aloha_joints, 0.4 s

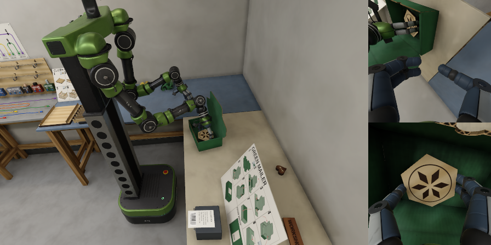R joints -29 15 82 -40 -94 -95, 534 -50 33, 0 0 -100, -50 87 0, 95, tips 0 -55 146, 12 57 147, -12 57 147. L joints 7 -15 130 0 -99 -68, 445 183 144, 50 -53 -68, -20 69 -69, 30, tips 0 24 130, 12 -23 130, -12 -23 130. Torso joints 717. Base. Camera 499 -1074 992, -7 77 -63, 100 2 -10
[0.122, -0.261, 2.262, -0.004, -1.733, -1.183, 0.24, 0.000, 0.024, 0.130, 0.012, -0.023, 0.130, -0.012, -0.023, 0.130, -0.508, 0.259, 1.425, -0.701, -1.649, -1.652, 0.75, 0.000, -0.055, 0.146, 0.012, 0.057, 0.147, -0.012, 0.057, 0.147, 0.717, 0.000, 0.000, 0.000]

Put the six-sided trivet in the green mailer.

[0.122, -0.261, 2.261, -0.004, -1.735, -1.184, 0.24, 0.000, 0.024, 0.130, 0.012, -0.022, 0.130, -0.012, -0.022, 0.130, -0.506, 0.257, 1.393, -0.700, -1.616, -1.634, 0.64, 0.000, -0.039, 0.147, 0.012, 0.043, 0.148, -0.012, 0.042, 0.148, 0.717, 0.000, 0.000, 0.000]
